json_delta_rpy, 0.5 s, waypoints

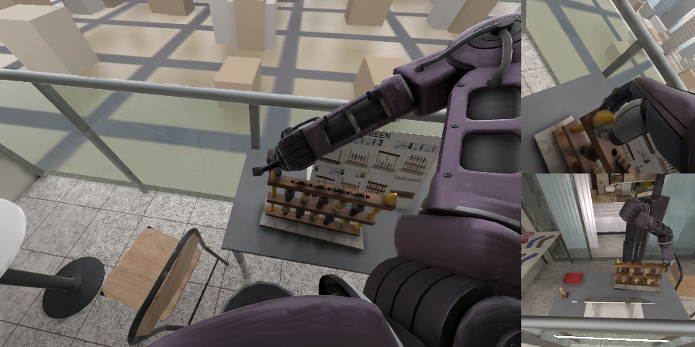R 415 -139 282, -9 0 -100, 100 -4 -9, 19, tips 13 23 104, 20 53 105, 5 56 105, -8 34 51, -18 33 46. Base. Head -15 54. Camera 121 -22 723, 56 -14 -81, -25 -97 0

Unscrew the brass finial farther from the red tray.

{"arm": {"position": {"x": -1.5, "y": -0.5, "z": -0.2}, "rotation": {"roll": 0.0, "pitch": -0.2, "yaw": 55.3}, "grip": 0.07, "thumb": {"thumb_x": -0.3, "thumb_y": 9.2, "thumb_z": -1.7}, "index": {"index_x": -1.2, "index_y": -2.8, "index_z": -1.0}, "middle": {"middle_x": 0.0, "middle_y": -7.0, "middle_z": -2.0}, "ring": {"ring_x": 0.0, "ring_y": 1.0, "ring_z": -2.6}, "little": {"little_x": 0.0, "little_y": 1.0, "little_z": -2.0}}, "base": {"forward": 0.1, "left": 0.2, "turn_left": 0.0}}
